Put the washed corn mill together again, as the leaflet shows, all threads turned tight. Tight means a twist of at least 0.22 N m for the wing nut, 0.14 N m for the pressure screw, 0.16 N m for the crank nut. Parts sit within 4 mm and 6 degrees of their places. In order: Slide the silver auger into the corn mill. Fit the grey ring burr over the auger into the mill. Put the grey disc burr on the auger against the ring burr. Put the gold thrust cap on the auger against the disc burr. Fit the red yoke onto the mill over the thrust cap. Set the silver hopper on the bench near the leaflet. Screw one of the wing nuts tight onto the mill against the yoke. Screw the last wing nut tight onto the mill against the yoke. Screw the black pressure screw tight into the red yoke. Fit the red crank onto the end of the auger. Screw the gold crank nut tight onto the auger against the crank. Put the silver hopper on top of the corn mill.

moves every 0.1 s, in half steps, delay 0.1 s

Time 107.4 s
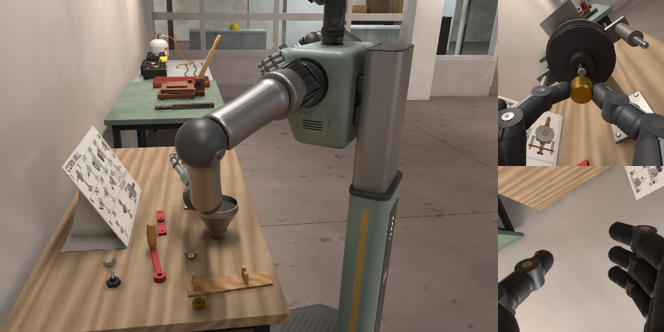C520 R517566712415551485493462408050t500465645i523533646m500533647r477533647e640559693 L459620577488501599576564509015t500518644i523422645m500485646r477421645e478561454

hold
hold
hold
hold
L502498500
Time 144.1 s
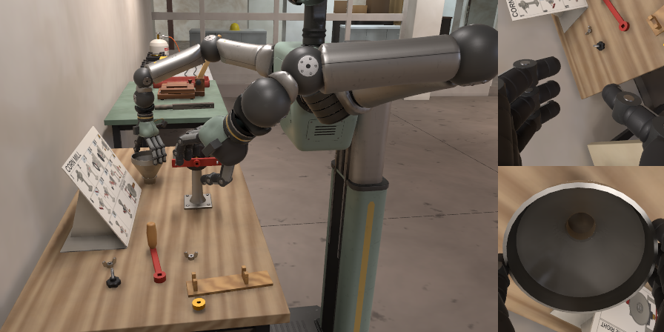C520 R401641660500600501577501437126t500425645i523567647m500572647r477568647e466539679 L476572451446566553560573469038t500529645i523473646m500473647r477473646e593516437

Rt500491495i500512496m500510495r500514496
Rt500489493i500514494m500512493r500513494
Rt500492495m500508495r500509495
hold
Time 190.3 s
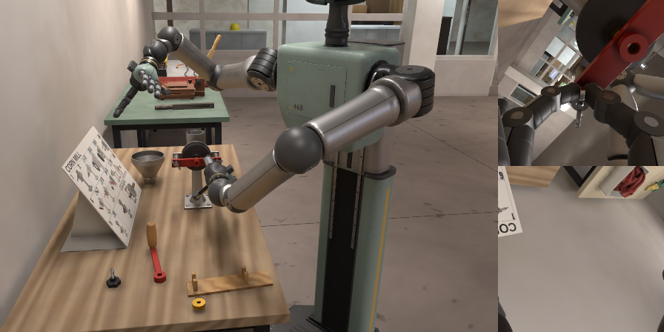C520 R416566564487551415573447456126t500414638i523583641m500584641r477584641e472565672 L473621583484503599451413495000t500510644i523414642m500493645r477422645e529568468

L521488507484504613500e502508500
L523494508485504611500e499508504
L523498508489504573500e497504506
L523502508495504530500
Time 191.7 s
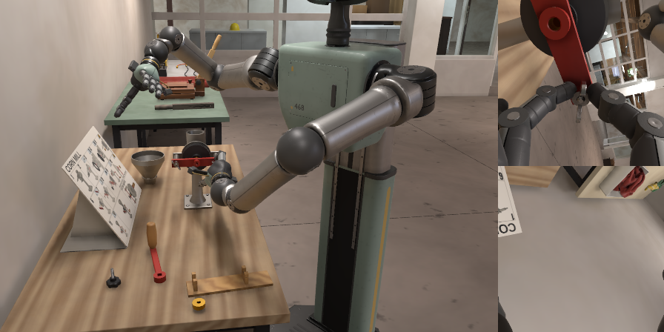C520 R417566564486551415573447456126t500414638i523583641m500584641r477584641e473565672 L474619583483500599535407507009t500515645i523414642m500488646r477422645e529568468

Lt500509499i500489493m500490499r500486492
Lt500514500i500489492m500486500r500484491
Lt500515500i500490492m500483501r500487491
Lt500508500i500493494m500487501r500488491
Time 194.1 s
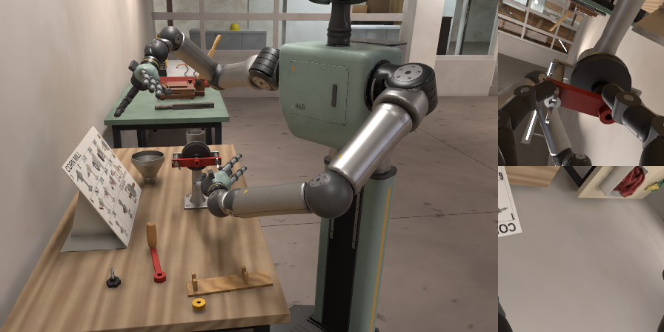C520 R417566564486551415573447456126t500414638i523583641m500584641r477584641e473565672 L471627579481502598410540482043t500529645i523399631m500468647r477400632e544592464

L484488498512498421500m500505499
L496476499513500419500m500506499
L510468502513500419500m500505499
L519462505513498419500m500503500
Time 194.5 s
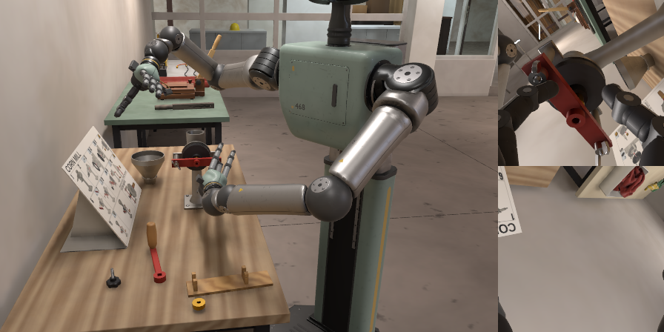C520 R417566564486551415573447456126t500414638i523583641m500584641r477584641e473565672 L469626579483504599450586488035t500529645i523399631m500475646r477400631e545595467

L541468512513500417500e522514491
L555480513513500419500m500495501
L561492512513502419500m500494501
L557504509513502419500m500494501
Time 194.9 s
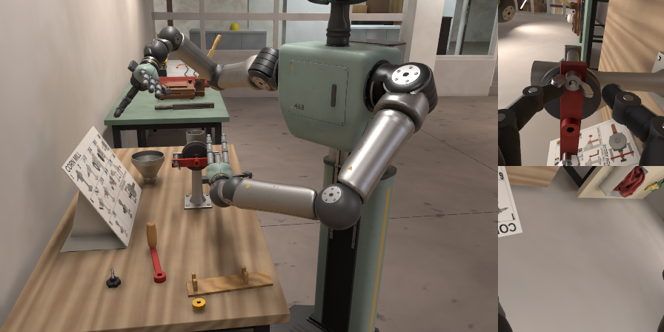C520 R417566564487551415573447457126t500414638i523583641m500584641r477584641e473565672 L477621580485505599509599496035t500529645i523399631m500476646r477400631e550599465

L549516508513500419500
L534522505513500419500
L520524503513500417500
L502520500513500419500m500504499
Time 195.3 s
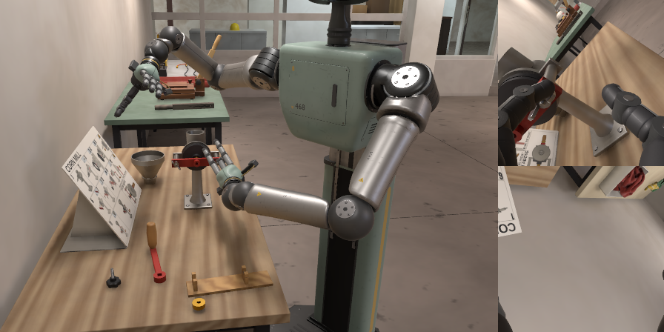C520 R417566564486551415573447456126t500414638i523583641m500584641r477584641e473565672 L486624582489504599565576505043t500529645i523399631m500468647r477400631e558607467

L488512498513500419500m500505499
L476500496511500417500m500506499
L468490495511500417500m500505500e476502525
L466468499513498419500e480502523
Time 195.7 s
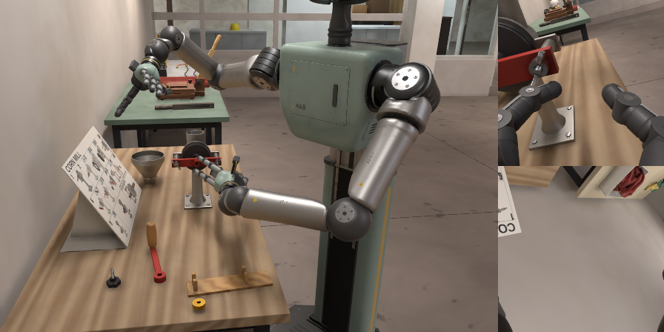C520 R417566564486551415573447456126t500414638i523583641m500584641r477584641e473565672 L483626581490501600597523509035t500529645i523399631m500476646r477400631e558611473

L472454500512496423500t500499500i500498498m500499501r500497498e490506523
L484466501503494478500t500498500m500500501e497502508
L493484503493492547500t500494499i500499499m500507499r500499499e500494490
L496494501488494587500t500486496i500501501m500518494r500503503
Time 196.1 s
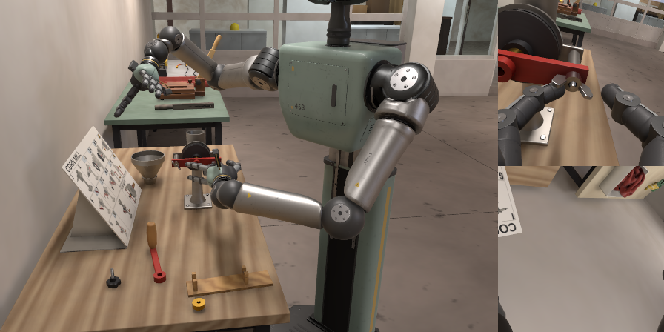C520 R417566564486551415573447456126t500414638i523583641m500584641r477584641e472565672 L478619581487500599599492513032t500528645i523400631m500478646r477398630e556612477

L498496502487498595500t500479493i500504503m500528488r500506505
L500498502485500595500t500477490i500506505m500533482r500506505
L504500501485502595500t500485494i500507505m500526486r500506505
L508502501483502595500t500492497i500507505m500521489r500506505
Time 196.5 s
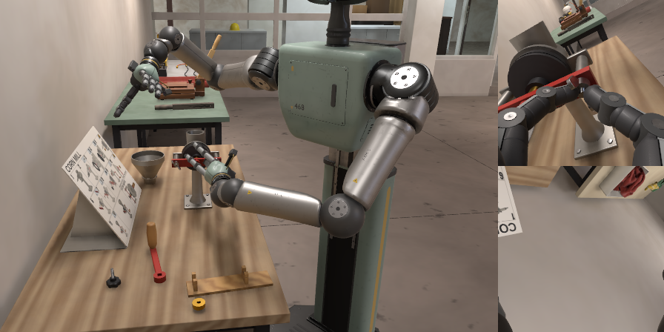C520 R417566564486551415573447456126t500414638i523583641m500584641r477584641e472565672 L476618582485499599579559512002t500510639i523404635m500491643r477403634e555608473

L506502501484500593500t500495498i500506504m500518490r500507505
L506500501485500595500t500497499i500506504m500516492e483470479
L504502501486500593500t500498499i500506503m500513493
L504502501485500595500t500494499i500505503m500517493r500504502
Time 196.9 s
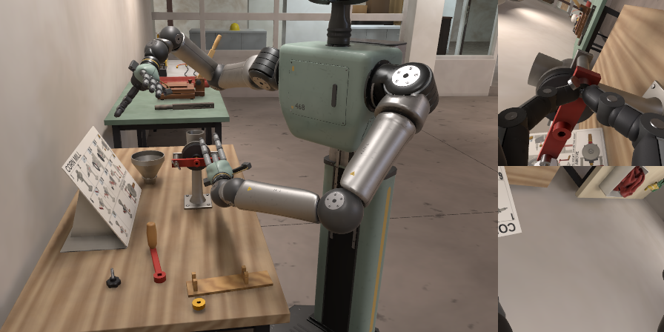C520 R417566564486551415573447456126t500414638i523583641m500584641r477584641e473565672 L476618582485499599522597504002t500511640i523412640m500491643r477411640e552603468

L504502501485500595500t500494499i500504502m500515494r500504502
L504502503483500595500t500495499i500504502m500514494r500504502
L504500503483500595500t500497500m500511496r500505502
L502500502485500597500t500499500i500503501m500507497r500505502
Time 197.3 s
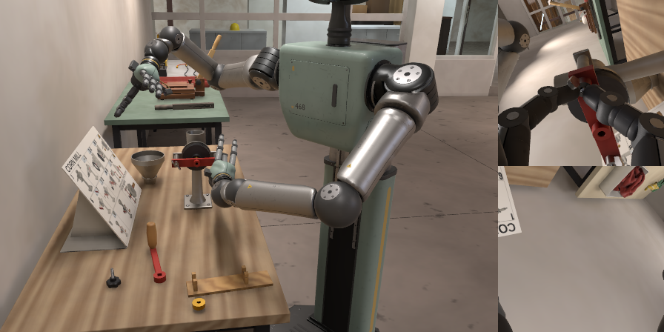C520 R417566564486551415573447456126t500414638i523583641m500584641r477584641e473565672 L476619581485500599454589494002t500511641i523417643m500491644r477415642e549597464

L502500502485502597500t500502501i500503501m500503499r500505502
L499500504485502597500t500503502i500503501m500501500r500504502e475464494
L499498504485500597500t500504502i500500499m500499500r500501500
L499496504490500567500t500505502i500496498r500496498
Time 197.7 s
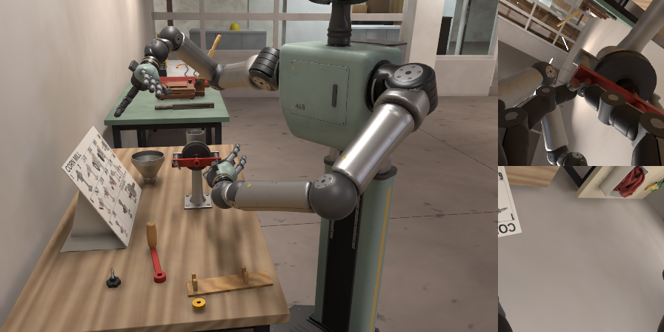C520 R417566564486551415573447456126t500414638i523583641m500584641r477584641e473565672 L477619581486499599408538487006t500512642i523421644m500489645r477421644e546592462

L499494504495500532500t500506502i500492496m500501500r500492496
Lt500505502i500491496r500491495
Lt500504502m500503499
L497492506497500504500t500503502i500498499r500498499
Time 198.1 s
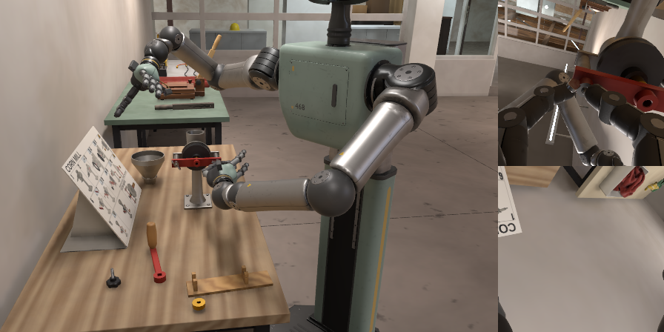C520 R417566564486551415573447456126t500414638i523583641m500584641r477584641e473565672 L477620581486499599403519486008t500513642i523413641m500487645r477413640e545589462

L497492506502500472500t500501500i500502501m500501499r500501501
L497492506510500435500t500501500i500504502m500499500r500503502
L497494504509500443500
L500496502504500476500t500503501
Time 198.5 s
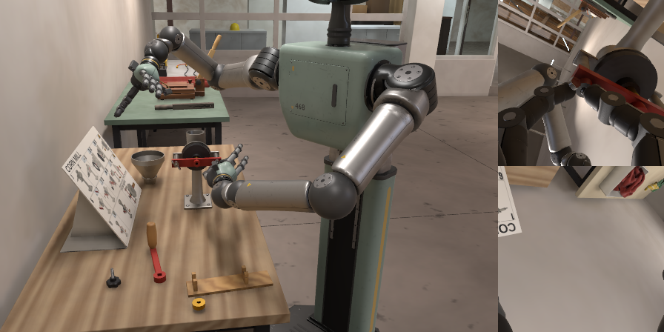C520 R417566564486551415573447456126t500414638i523583641m500584641r477584641e473565672 L477619582486499599413548488007t500512641i523414641m500487645r477414641e546591462

Lm500498500
L502496502t500504501m500498500
Lt500504501
L504496490t500504501
L504496472500500498500t500504501
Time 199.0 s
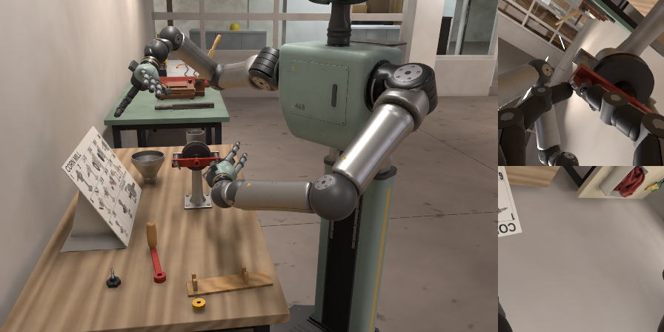C520 R417566564486551415573447456126t500414638i523583641m500584641r477584641e473565672 L477619582486500599415552488012t500514642i523415642m500485645r477415641e546592463

L507498457
L510500449i500497498m500498501r500497498
L515498444t500502502i500490494m500497501r500490494
L517496440t500503502i500488492m500497501r500488492
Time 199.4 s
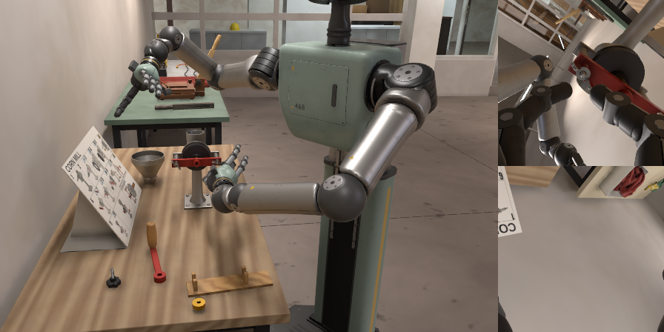C520 R417566564486551415573447456126t500414638i523583641m500584641r477584641e473565672 L478619572486500599416553488016t500517642i523414641m500484646r477413640e550590458

L527492427i500488492m500497501r500489492
L538486411498498502500t500502501i500491493r500492493e553466444
L552480401494494501500i500494495r500494495e571456434
L561476396492490499500e589450433
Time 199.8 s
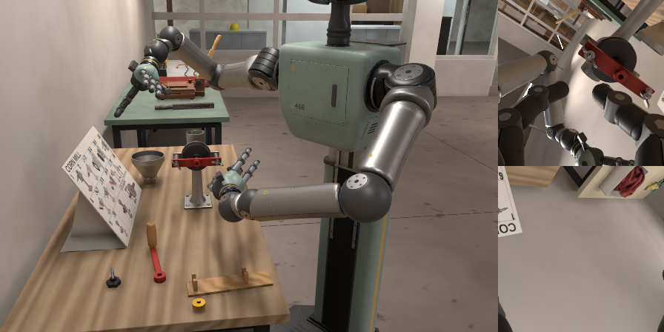C520 R417566564487551415573447457126t500414638i523583641m500584641r477584641e473565672 L484617555484501599416552486021t500520644i523400631m500481647r477401632e559586448

L566472399488488498500i500497497e603450439
L570468402488486500500e612444447
L569466406486484500500
L569464406486484498500
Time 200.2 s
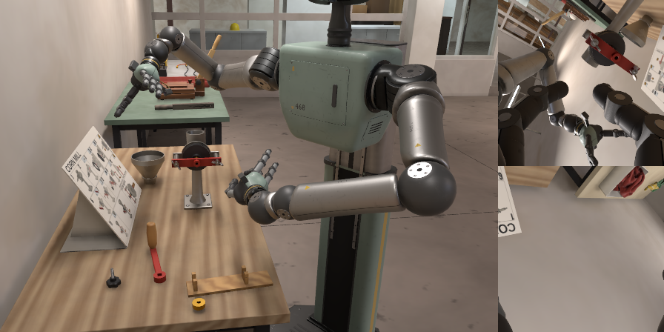C520 R417566564487551415573447457126t500414638i523583641m500584641r477584641e473565672 L497611532474510596419551472022t500520644i523401632m500481647r477398629e582574434

L571464406484482496500
L573462406484480496500
L573460406484476496500
L573460408483474495500
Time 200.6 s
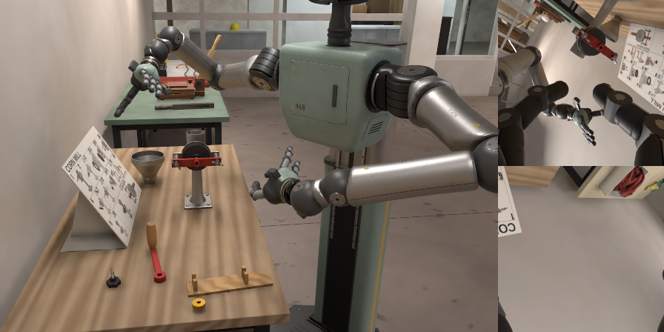C520 R417566564487551415573447457126t500414638i523583641m500584641r477584641e473565672 L512604511460522589426549454022t500520644i523401632m500481647r477398629e611561429

L571460410481474495500
L571460410481474493500
L571460408481472493500
L571460410481472493500
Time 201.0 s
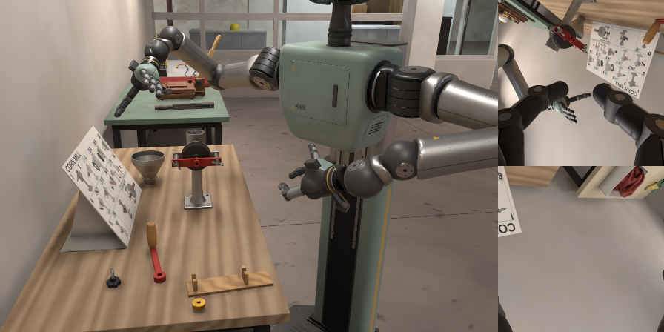C520 R417566564487551415573447457126t500414638i523583641m500584641r477584641e473565672 L527595490444536575440544433022t500520644i523401632m500481647r477398629e642550439

L571460408481470491500
L569460409481470491500e579498577
L569460409481470491500
L569460409481470491500
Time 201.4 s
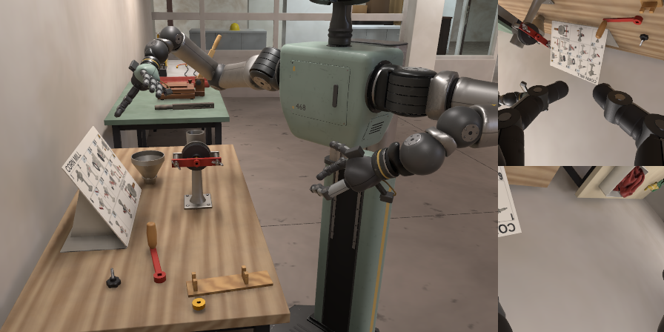C520 R417566564486551415573447456126t500414638i523583641m500584641r477584641e472565672 L542587469432550554460535416022t500520644i523401632m500481647r477398629e664547456

L569462409481470491500
L571462408481470491500e533504548
L569462409483474491500e519504531
L567462409483476491500e511500520
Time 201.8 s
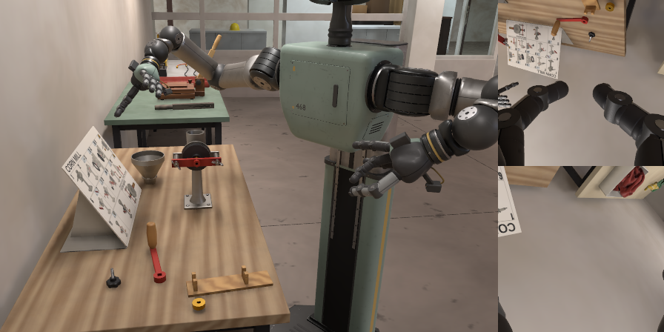C520 R417566564486551415573447456126t500414638i523583641m500584641r477584641e472565672 L556579449426560530482525405022t500520644i523401632m500481647r477398629e674548470

L559468418485480494500e506496513
L552472429489484494500e502494502
L537478445492490497500
L526488464
